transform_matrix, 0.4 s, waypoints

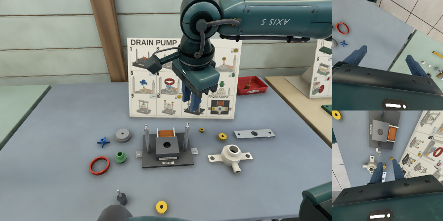R 411 -173 1000, 14 -8 -99, 97 20 12, 28. L 402 348 1014, 0 0 -100, 0 100 0, 110. Base. Head -16 42. Camera 110 -23 1264, 72 -20 -67, -27 -96 0
right matrix: -0.186 0.972 0.140 0.411 0.976 0.199 -0.084 -0.173 -0.110 0.121 -0.986 1.000; gripper: 0.028
left matrix: -1.000 -0.001 0.000 0.402 -0.001 1.000 0.000 0.348 0.000 0.000 -1.000 1.014; gripper: 0.110
base: 0.000 0.000 0.000
head: -0.274 0.729

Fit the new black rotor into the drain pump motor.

right matrix: 0.062 0.997 0.050 0.340 0.998 -0.061 -0.023 -0.047 -0.020 0.052 -0.998 0.961
left matrix: -1.000 -0.001 0.000 0.402 -0.001 1.000 -0.001 0.348 0.000 -0.001 -1.000 1.014
